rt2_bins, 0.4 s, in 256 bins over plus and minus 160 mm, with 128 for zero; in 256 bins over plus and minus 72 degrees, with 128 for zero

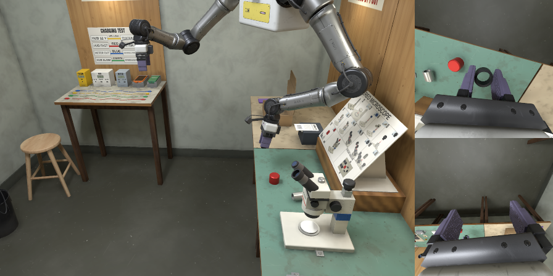R 541 -253 1204, 1 1 -100, -39 -92 -1, 94. L 152 222 914, 26 4 -97, -44 -89 -15, 33. Base. Camera 836 1172 1587, -34 -80 -49, -91 41 -3

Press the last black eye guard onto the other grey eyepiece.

0 128 128 128 128 128 128 0 165 197 167 143 133 150 192 128 128 128
